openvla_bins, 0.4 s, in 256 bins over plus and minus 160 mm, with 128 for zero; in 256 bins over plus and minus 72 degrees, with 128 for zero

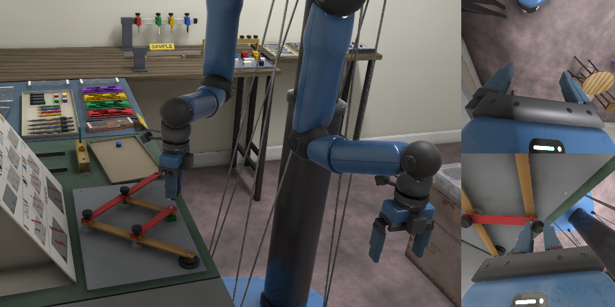R -150 98 1373, -8 89 46, 28 -42 86, 24. L 355 211 1120, -7 89 45, 97 -5 25, 94. Base. Camera 1604, 7 -89 -45

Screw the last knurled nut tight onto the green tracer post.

138 138 118 129 115 121 48 128 128 128 128 128 128 255 128 128 128
